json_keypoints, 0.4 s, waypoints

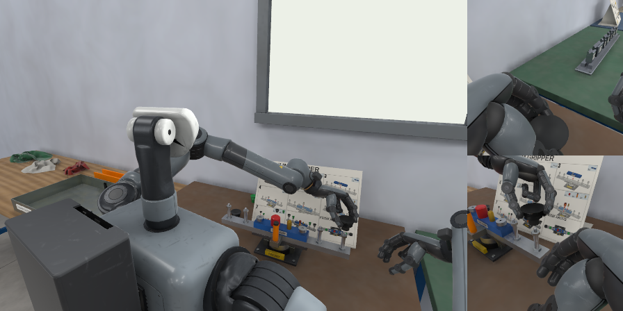R 473 -375 163, -30 53 -79, 87 50 1, 33, tips 16 22 123, 26 71 125, 6 71 124, -13 40 66. L 567 -239 192, -28 -53 -80, -86 50 -3, 36, tips 17 -20 123, 26 -74 125, 6 -71 124, -14 -43 56. Base. Camera -212 -370 648, 76 56 -31, 59 -81 -1
{"right": {"points": [509.5, -439.5, 257.7, 450.6, -388.6, 162.7, 496.3, -362.4, 163.0], "thumb": [16.4, 21.9, 123.3], "index": [25.7, 71.0, 124.6], "middle": [5.6, 71.1, 124.4], "ring": [-13.1, 40.4, 66.4]}, "left": {"points": [600.1, -175.7, 287.8, 542.3, -225.3, 191.0, 590.8, -253.5, 192.7], "thumb": [16.8, -19.8, 123.4], "index": [26.0, -73.6, 124.6], "middle": [5.6, -71.3, 124.2], "ring": [-13.6, -42.8, 56.3]}, "base": [0.0, 0.0, 0.000]}

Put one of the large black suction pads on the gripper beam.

{"right": {"points": [509.6, -439.8, 257.6, 450.7, -388.9, 162.6, 496.2, -362.7, 163.0], "thumb": [16.5, 22.0, 123.3], "index": [25.5, 71.0, 124.7], "ring": [-13.4, 40.7, 66.2]}, "left": {"points": [601.9, -179.0, 287.0, 550.7, -230.7, 189.3, 587.0, -251.8, 190.5], "thumb": [19.8, -42.9, 117.4], "index": [24.9, -60.5, 121.6], "middle": [5.6, -61.2, 121.2], "ring": [-13.4, -42.4, 56.6]}, "base": [0.2, 0.0, 0.000]}
